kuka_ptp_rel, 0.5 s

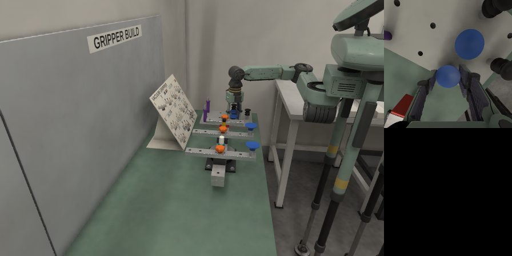R joints 84 100 -83 116 -78 92 82, 621 -184 66, 0 0 -100, -76 -65 0, 47. Torso joints 611. Base. Camera 389 1102 644, 31 -84 -45, -94 -35 -1

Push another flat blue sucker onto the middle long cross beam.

PTP_REL {A1 -0.02, A2 0.55, A3 0.81, A4 -0.30, A5 0.82, A6 0.52, A7 -0.10}
GRIP(36.2)
